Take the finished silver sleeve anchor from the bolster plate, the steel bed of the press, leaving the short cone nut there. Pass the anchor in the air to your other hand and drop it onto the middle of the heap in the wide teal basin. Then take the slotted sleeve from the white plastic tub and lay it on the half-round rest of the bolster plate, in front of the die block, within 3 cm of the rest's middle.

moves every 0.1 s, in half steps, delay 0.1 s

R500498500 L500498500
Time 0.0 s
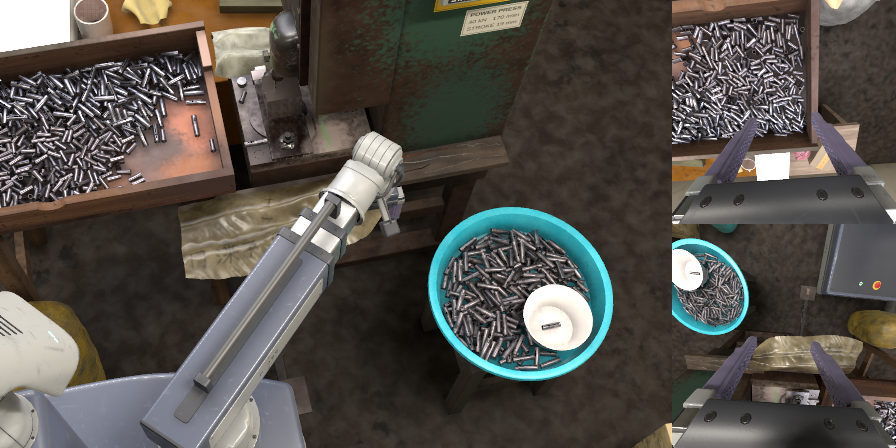C564 R532873428500600500403500478080e519811407 L347873495500600500403500478080e353811470

R499498502498506499500 L514498499502506501500
R497498505496514500494 L540498498504514500500
R497498510494526499500 L570498499509524501500
R497498512491534499496 L593498498511530502500
R496498514491540499500 L605496498513536501500
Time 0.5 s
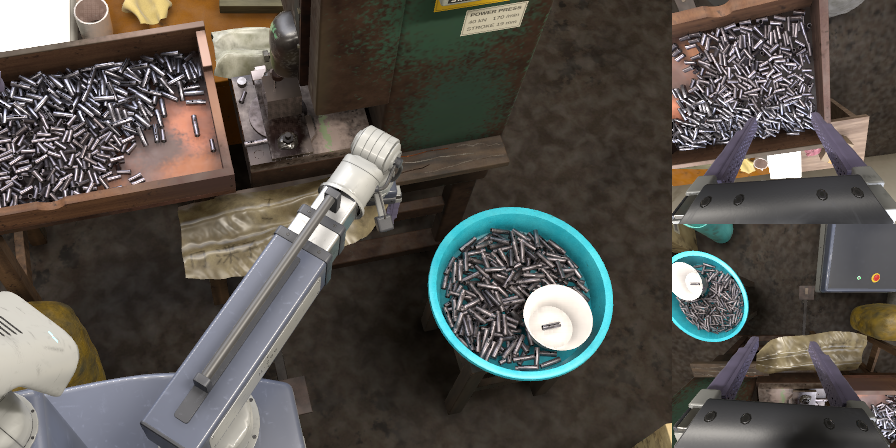C564 R532873429500600497401500490070e518811409 L357873495500600504401500489080e359811468

R495496516491540499496 L609496496514538499460
R494496515490540501500 L608496497514538499460
R495496516489540503496 L609494498513536498460
R495496516489540503500 L607494499513536498500
R495494516489540503496 L608494497512536495500
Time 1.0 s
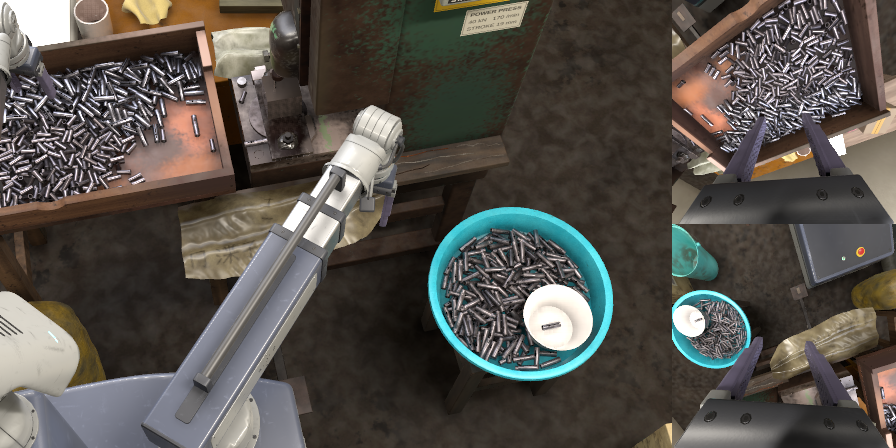C564 R531873433497599488403500525062e520811418 L384873494503599515402500521049e381811461

R494494515491540504500 L608492497513536494500
R495494516491540504496 L608492497513536494500
R495494516493540505500 L608490497513538494500
R494494515493540505496 L608490497511538493500
R494492515492540507500 L608490497509536492500
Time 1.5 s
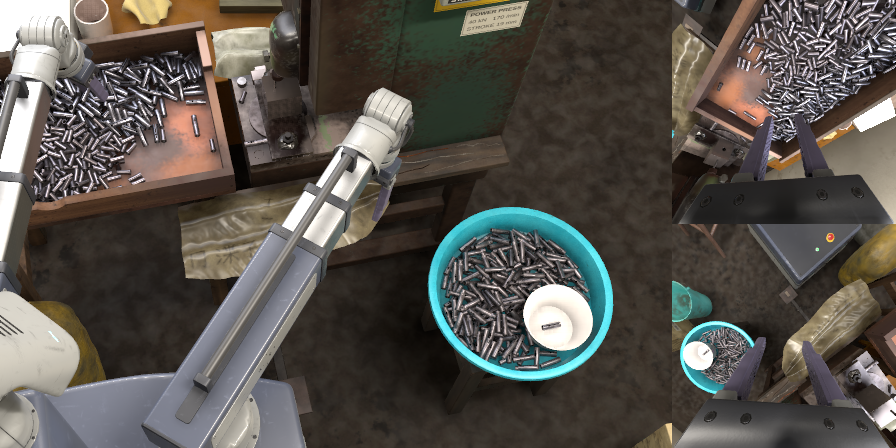C564 R530872438488598483418500557050e524811426 L412871494513596523414500551031e399811455

R494492515492538507496 L607490499509536492500
R495492516493540508500 L608488497510536490500
R495492516493540508496 L608488497510538490500
R495490516495540509500 L606486496509536489500
R493490517495540509496 L608486497509538489500
